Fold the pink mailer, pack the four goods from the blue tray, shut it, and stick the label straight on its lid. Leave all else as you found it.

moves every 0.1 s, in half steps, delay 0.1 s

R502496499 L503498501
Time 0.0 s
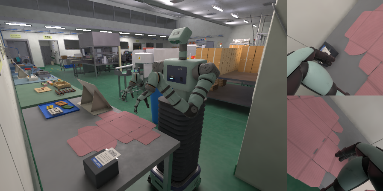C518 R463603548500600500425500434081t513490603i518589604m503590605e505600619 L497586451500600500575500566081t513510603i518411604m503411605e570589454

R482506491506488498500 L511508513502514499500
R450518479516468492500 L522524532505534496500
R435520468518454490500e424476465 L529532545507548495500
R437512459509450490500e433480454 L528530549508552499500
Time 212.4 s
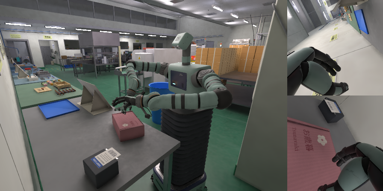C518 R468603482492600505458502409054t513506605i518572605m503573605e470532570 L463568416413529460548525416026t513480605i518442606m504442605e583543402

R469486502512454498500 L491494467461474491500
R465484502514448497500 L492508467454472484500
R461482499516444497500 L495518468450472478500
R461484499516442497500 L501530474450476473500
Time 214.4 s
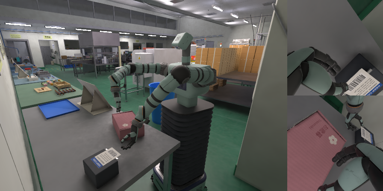C518 R453597482488598518532521408054t513506605i518572605m503573605e471538563 L474615404432514428491401490026t513480605i518442606m504442605e545529425

hold
hold
hold
hold
R501496504 L505498502
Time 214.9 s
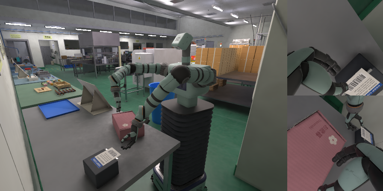C518 R453598482488598518532521408054t513506605i518572605m503573605e471538563 L474615404432514428491401490026t513480605i518442606m504442605e545529425

hold
hold
hold
L486506486e497526497
L471514472e499546492
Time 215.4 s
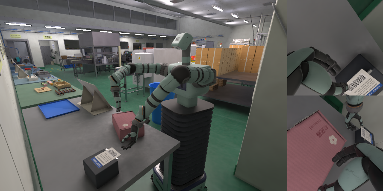C518 R453597482488598518532521408054t513506605i518572605m503573605e471538563 L473616403432514428491401490026t513480605i518442606m504442605e545531424

L473510471e501544491
L481504477e504534492
L484500480e501524497
L486496484e495516504
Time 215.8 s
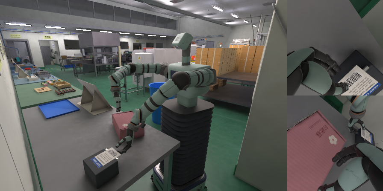C518 R453597482488598518532521408054t513506605i518572605m503573605e471538563 L468618398432514428490401490026t513480605i518442606m504442605e545538423

L493496492e495510504
L499496498e498508501
hold
hold
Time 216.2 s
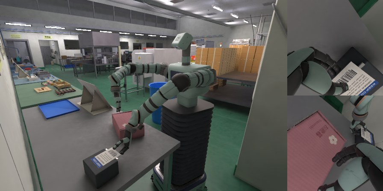C518 R453597482488598518532521408054t513506605i518572605m503573605e471538563 L466618396432514428491401490026t513480605i518442606m504442605e545539423

Lt500497500i500504500m500503500
Lt500494500i500506500m500505500
Li500506500
Lt500495500i500506500m500505500
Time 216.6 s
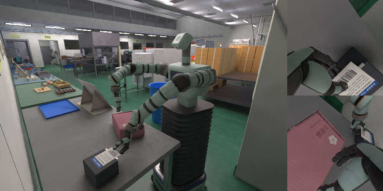C518 R453597482488598518532521408054t513506605i518572605m503573605e471538563 L466618396432514428491401490017t513475605i518447606m504446605e545539423

Lt500496500i500506500m500505500
Lt500496500i500506500m500505500
Lt500495500i500507500m500505500
Lt500495500i500507499m500505500
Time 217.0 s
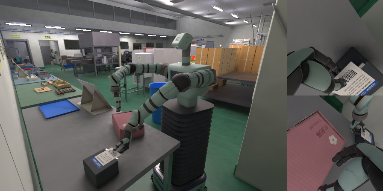C518 R453597482488598518532521408054t513506605i518572605m503573605e471538563 L466618396432514428491401490004t513470605i518454606m504452605e545539423

Lt500495500i500505499m500505500
Lt500495500m500505500
Lt500498499i500502499m500500499
Lt500493497i499506498m500501499
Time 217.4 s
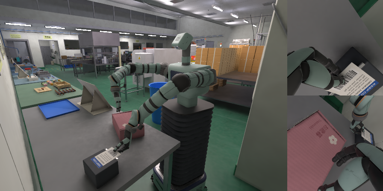C518 R453597482488598518532521408054t513506605i518572605m503573605e471538563 L466618396432514428491401490000t513467605i518457606m504456605e545539423

Lt501489495i499510496m500502498
Lt501487495i499510496
L503494501i499511495m500503498
L503480501i499510496m500503499e503498497
L503464503e513490489
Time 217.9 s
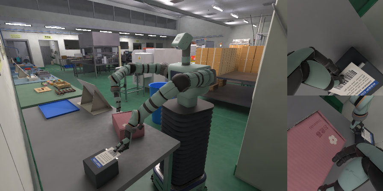C518 R453597482488598518532521408054t513506605i518572605m503573605e471538563 L466616396432514428491401490000t513466604i519458605m503457604e546538422

L505452502501500497500i498510496m500502499e513480489
L505444507
L505444526501502497500
L509454548503506497500
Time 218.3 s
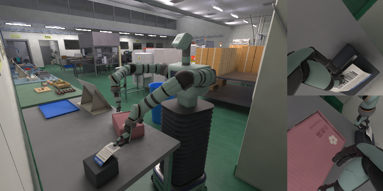C518 R453597482488598518532521408054t513506605i518572605m503573605e471538564 L466605398432516429489401489000t513466604i518459605m503456604e549531420

L512464570505508496500
L515472584502510495500
L515478590502512495500
L514484593505512496500
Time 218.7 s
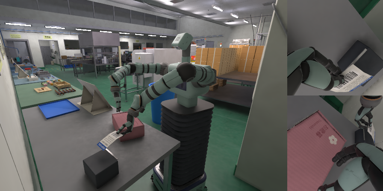C518 R453597482488598518532521408054t513506605i518572605m503573605e471538563 L469600413428519434485402488000t512466604i518459605m503456604e549523422

L512490593503512497500
L512498593502512495500
R501498502 L512500593502512495500
L512500593503512497500e472490535
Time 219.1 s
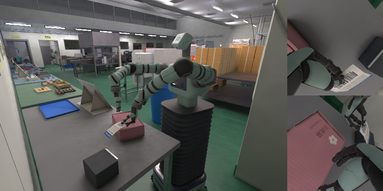C518 R453598482488598518532521408054t513506605i518572605m503573605e471538563 L472599436422524442480403487000t512466604i518459605m503456604e545520428

L514500593503512497500
L514500593503512497500
L513500591503512497500
L513500591503512497500
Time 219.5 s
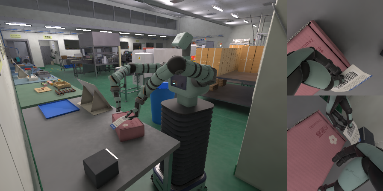C518 R453598482488598518532521408054t513506605i518572605m503573605e471538563 L474600455418526449477404487000t512466604i518459605m503456604e539518436

L511500592503512497500
L511500592503512497500t503488495m501504498
L513498591503512497500
L513498585503512497500
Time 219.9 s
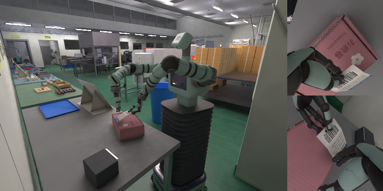C518 R453598482488598518532521408054t513506605i518572605m503573605e471538563 L476600475414529457474404487000t513466604i518459605m504456604e533518447

L510500552
hold
hold
L501496497
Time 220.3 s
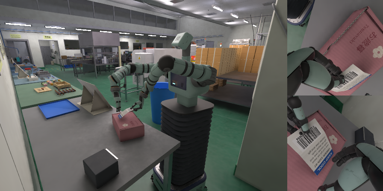C518 R453598482488598518532521407054t513506605i518572605m503573605e471538563 L477601485413531461472405487000t513466604i518459605m504456604e532518451

R506498500 L504496499502500499500
R514500504 L507502502513496502500
R522504509 L511508500525494504500
R525506510 L508518497523494492500
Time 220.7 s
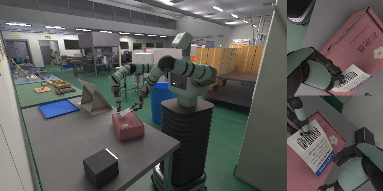C518 R454598483488598518532521407054t513506605i518572605m503573605e470538565 L478601485414533462473406480000t513466604i518459605m504456604e533520447

R526504508 L504526499516498479500
R524504508 L499524498512500479500
R524506508 L497520499510500481500
R525506510 L497518499509500482500
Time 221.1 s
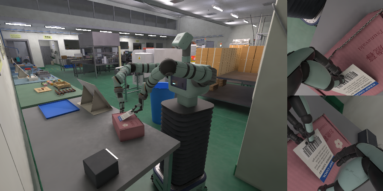C518 R459600485488598518532521407054t513506605i518572605m503573605e470537568 L478607484420548465462413469000t513466604i518459605m504456604e533524444

R524508508 L497516499507500483500
R517520505 L499510498505500490500
R509528501
R504518501
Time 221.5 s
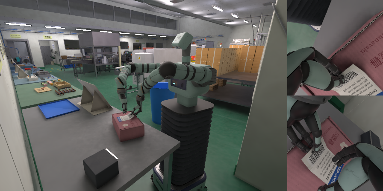C518 R463604486488598518532521407054t513506605i518572605m503573605e470539569 L477611484425558467453419465000t513466604i518459605m504456604e533526444

hold
hold
hold
hold
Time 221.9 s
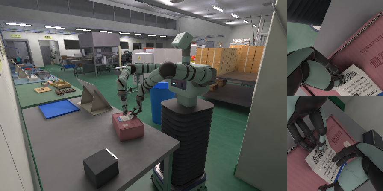C518 R463606486488598518532521407054t513506605i518572605m503573605e470540569 L477611484425557467453419465000t513466604i518459605m504456604e533526443

hold
hold
R504498499 L503498497
hold
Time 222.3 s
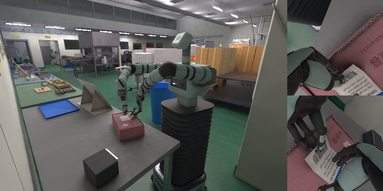C518 R463606486488598518532521407054t513506605i518572605m503573605e470540569 L477611484425557467453419465000t513466604i518459605m504456604e533526443

hold
R502496499
hold
R504500499
R502514499
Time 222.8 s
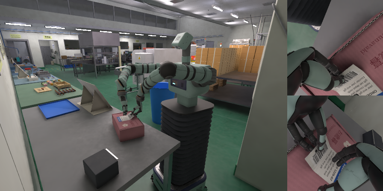C518 R463606486488598518532521407054t513506605i518572605m503573605e470540568 L477611484425557467453419465000t513466604i518459605m504456604e533526443

R500528500
R500528500
R501520502 Lt503488496
R503510501
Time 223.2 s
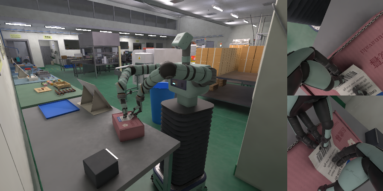C518 R463611486489598517532520407054t513506605i518572605m503573605e470544568 L477611484425557467453419465000t513466604i518459605m504456604e533526443

hold
hold
R501506504 L503494501t503491497i499507497m500503499
Ri500502501 Lt501497499i499503499m500501499
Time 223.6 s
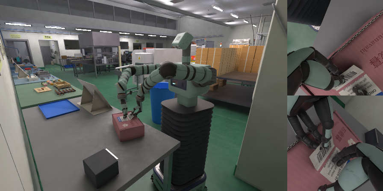C518 R463611486489598517532519407053t513506605i518571605m503573605e470544568 L477611484425557467453419465000t513466604i518459605m504456604e533526443

L502492499t500501500i500499500m500499500
Ri500503501 L500492500t500501500i500499500m500499500
Ri500503500 L500492500t500502500i500498500m500498500
L502492499t500502500i500494501m500497500
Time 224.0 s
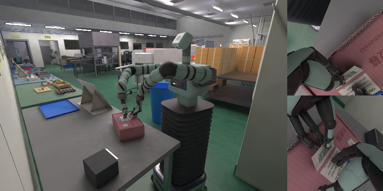C518 R463611486489598516532519407054t513506605i517571606m503573605e470544568 L477610484425557467453419465000t513469605i518458605m504455605e533526443

Ri500504499 Lt500505500i500491500m500494500
Lt500510500i500482500m500490501
L500496500t500507500i500483498
R501506502 Lt500505500i499487497m499494501
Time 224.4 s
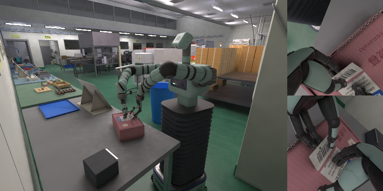C518 R463612486489598517532519407054t513506605i517572605m503573605e470544568 L477610484425557467453419465019t513476605i518443605m504446605e533526443

Ri501504501 Li500498499m499496500
Li500503501
Ri501505501m500500501 Lm499498500
Li500503501
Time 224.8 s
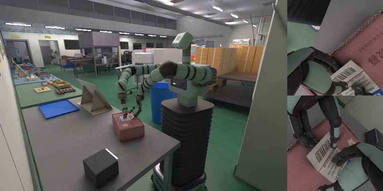C518 R463611486489598517532519407054t513506605i518571606m503573605e470544568 L477610484425557467453419465023t513478605i518442605m503442605e533526443

hold
L502498499
Rm500499500 Lm500501500
Ri500506499m500499499
L502498499
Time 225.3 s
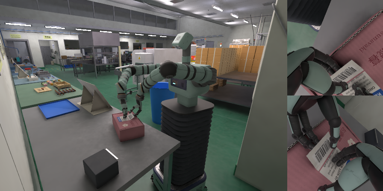C518 R463611486489598516532519407054t513506605i518572606m503572605e470544568 L477610484425557467453419465023t513478605i518443606m503443605e533526443

L510496503
L515496505
L517496505
L521494505
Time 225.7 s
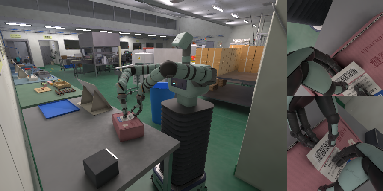C518 R463611486489598517532519407054t513506605i518572605m503572605e470544568 L479609485425557467454419465022t513478605i518443606m503443605e533525443

L532484506
L545472501
L553462469
L554458430499500498500
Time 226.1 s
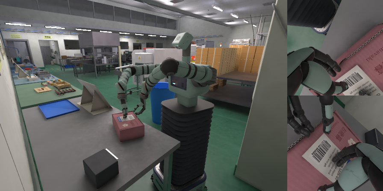C518 R463611486489598516532519407054t513506605i518573605m503572605e470544568 L488604483425557467454419465022t513478605i518443606m503443605e537519439

L546464407e568468427
L533474397e572482428
L524482394e576492428
Ri501506501 L519484391e580498433
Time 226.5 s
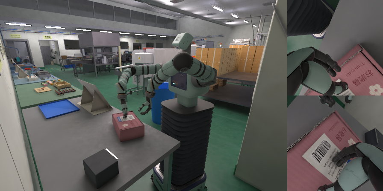C518 R463611486489598517532519407054t513506605i518572605m503572605e470544568 L495598464425557467453419465022t513478605i518443606m503443605e554514422

L519486391e578502445
L517488398
L510492439
L503496480
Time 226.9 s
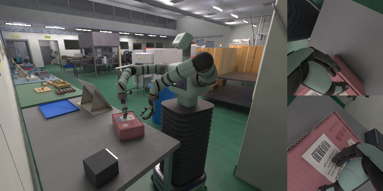C518 R463611485488598517532520407053t513506605i518571606m503572605e470544568 L499596442425558468453419465022t513478605i518443606m503443605e568514412

Ri501508499
hold
Ri501508499
L501498502
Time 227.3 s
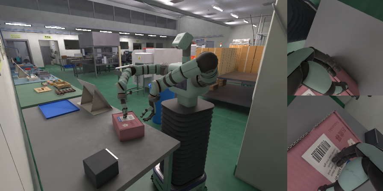C518 R463611486489598517532519407054t513506605i518572605m503572605e470544568 L499596441425558467453419465022t513478605i518443606m503443605e569514412

R503502501
R503494501i500508499
R503480501
R501464502i500502500
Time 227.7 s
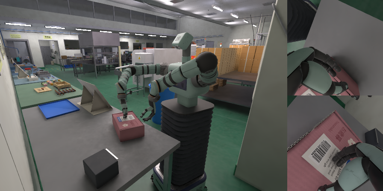C518 R463611486489598517532520407057t513506605i518578605m503572605e470543568 L499596441425558467453419465022t513478605i518443606m503443605e569514412

R504466501498514501500i500495501
R507482495494538500500i500494501
R507494491487554500500i500495500e501468504
R507500491485558501500e503466501
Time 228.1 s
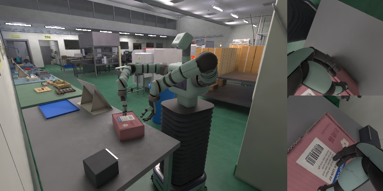C518 R463606485491598516513517402055t513506605i518575606m503572605e470536570 L499596441425558467453419465022t513478605i518443606m503443605e569514412

R507500491487558500500e503474497
R509500490487558500500
R509500490485560501500
R509498490485560501500
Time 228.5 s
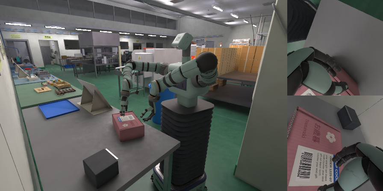C518 R465606482497600507463506407054t513506605i518573605m503572605e470532568 L499596441425558467453419465022t513478605i518443606m503443605e569514412

R510500492487558498500
R508500493487558498500
R506504494490546501500
R505514496494522502500
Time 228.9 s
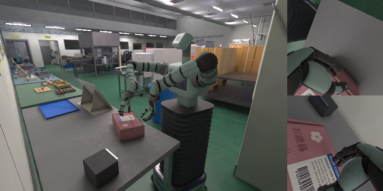C518 R466607480499600500432499427054t513506605i518573605m503572605e471534564 L499596441425558467453419465022t513478605i518443606m503443605e569514412

R504520501
R501520504
R501520504
R501518502
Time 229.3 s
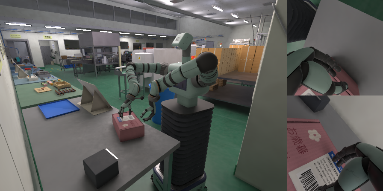C518 R467612479498600498428497431054t513506605i518573605m503572605e471538563 L499596441425558467453419465022t513478605i518443606m503443605e569514412

R503512501
R503506501m500501501
hold
Ri500499500
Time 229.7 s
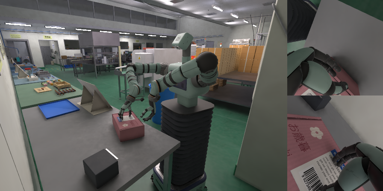C518 R467613479498600498428497431054t512506604i518573605m503572605e471539563 L499596441425558467453419465022t513478605i518443606m503443605e569514412

hold
R501500502
R503490501t501501500m500502501
R503470501
R501448502
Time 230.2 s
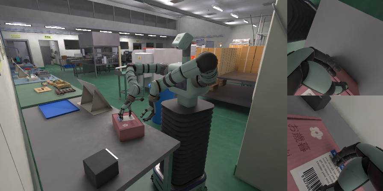C518 R467612479498600498428497431054t513506605i518572605m503573606e471537563 L499596441425558467453419465022t513478605i518443606m503443605e569514412

R496444525m500499500
R486456562m500499500
R476464587e497464586
R472466595
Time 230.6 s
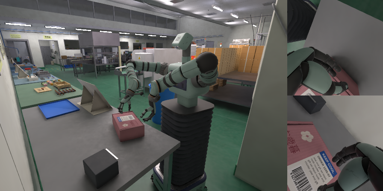C518 R463601490497600498428497431054t513506604i518572605m503573606e470529576 L499596441425558467453419465022t513478605i518443606m503443605e569514412

R472468595
R472468595
R471466593
R473466592
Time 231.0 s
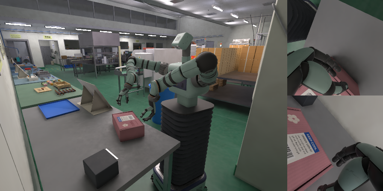C518 R458595508498600498428497431054t513506604i518572605m503573606e474524598 L499596441425558467453419465022t513478605i518443606m503443605e569514412

R481474572
R491488535
hold
hold
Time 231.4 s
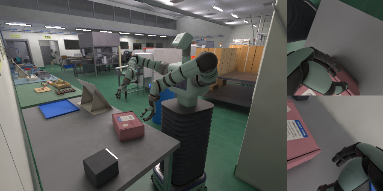C518 R454591520498600498428497431054t513506604i518572605m503573606e477522607 L499596442425558467453419465022t513478605i518443606m503443605e569514412

hold
hold
hold
R503496503
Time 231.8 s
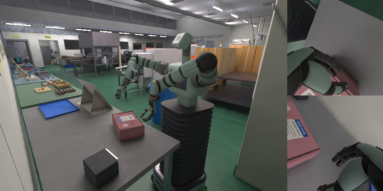C518 R454591520498600498428497431054t513506604i518572605m503573606e477522607 L499596441425558467453419465022t513478605i518443606m503443605e569514412

hold
hold
hold
hold
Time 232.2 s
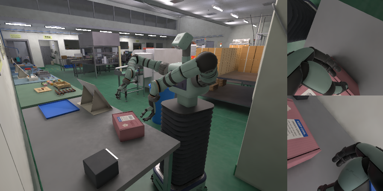C518 R454591520498600498428497431054t513506604i518572605m503573606e477522607 L499596441425558467453419465022t513478605i518443606m503443605e569514412

hold
hold
hold
hold
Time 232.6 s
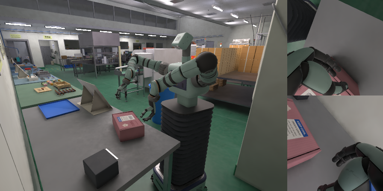C518 R454591520498600498428497431054t513506604i518572605m503573606e477522607 L499596441425558467453419465022t513478605i518443606m503443605e569514412

hold
hold
hold
hold
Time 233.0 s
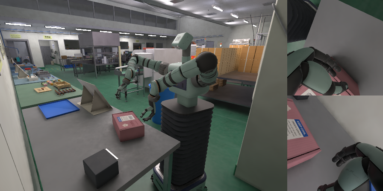C518 R454591520498600498428497431054t513506604i518572605m503573606e477522607 L499596441425558467453419465022t513478605i518443606m503443605e569514412

done
